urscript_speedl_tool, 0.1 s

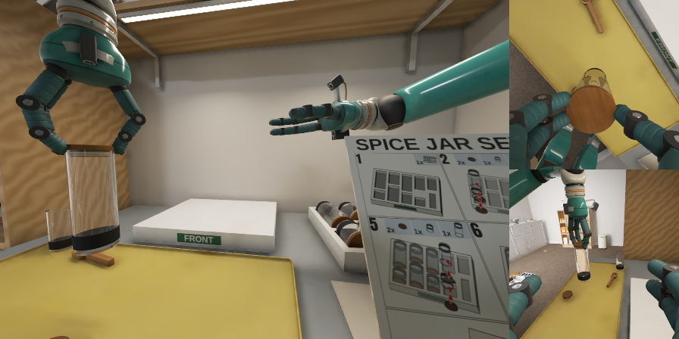R 60 -69 342, -98 11 -14, -14 1 99, 112, tips 0 -65 145, 12 63 146, -12 64 146. L -235 -18 250, -3 100 -1, 76 3 65, 43, tips 0 28 144, 12 -32 147, -12 -32 146. Base. Camera 235, 0 8 100, 100 0 0

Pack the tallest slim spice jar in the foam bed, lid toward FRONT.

speedl(in_tool([0.000, 0.000, 0.000, 0.00, 0.00, 0.00]), a=5) # right
rq_move(29) # right
set_thumb([0.000, 0.000, 0.000]) # right
set_index([0.000, 0.000, 0.000]) # right
set_middle([0.000, 0.000, 0.000]) # right
speedl(in_tool([-0.096, 0.239, -0.101, 0.00, 0.00, 0.00]), a=5) # left
rq_move(199) # left
set_thumb([0.000, 0.000, 0.000]) # left
set_index([0.000, 0.000, 0.000]) # left
set_middle([0.000, 0.000, 0.000]) # left
set_base([0.000, 0.000, 0.00])
